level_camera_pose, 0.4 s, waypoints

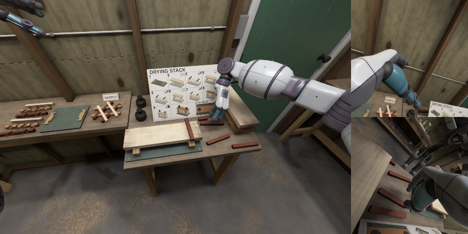R 203 522 503, -29 96 2, -7 0 -100, 30, tips 22 33 153, 30 83 155, 5 83 154. L -419 84 489, 68 52 52, 45 26 -85, 119, tips 21 14 152, 30 -130 154, 6 -130 154. Base. Camera 1465, 0 73 69, 100 0 0
R551631376471596502493500400030t500500500i500500500m500500500 L395521372568552552545526415119t500500500i500500500m500500500 B500500500

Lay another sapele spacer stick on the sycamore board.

R555636379472596499505500400030
